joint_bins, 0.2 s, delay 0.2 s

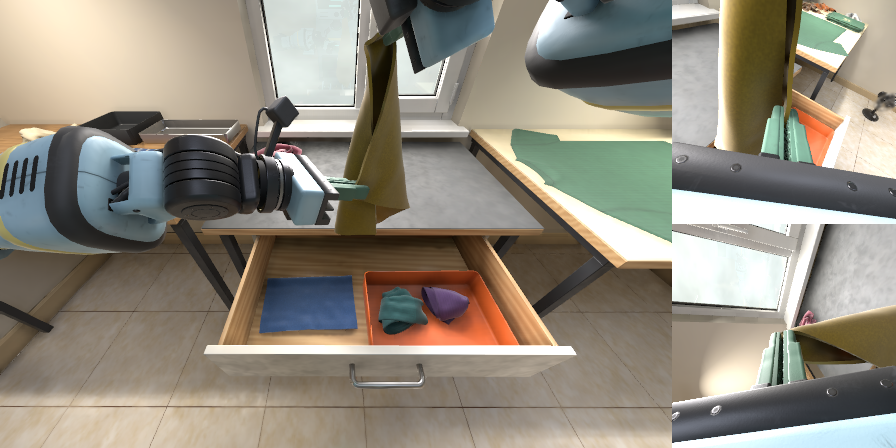R joints 140 23 -63 111 -136 99 133, 585 -65 600, 94 9 -34, -27 -43 -86, 2. L joints 127 39 -84 119 61 -31 -145, 534 -35 410, 42 -84 -34, -89 -45 0, 3. Torso joints 258. Base. Head 0 43. Camera 241 0 610, 73 0 -68, 0 -100 0

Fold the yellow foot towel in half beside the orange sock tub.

124 128 135 125 137 127 132 2 126 129 129 130 121 126 132 12 128 128 128 128 128 128
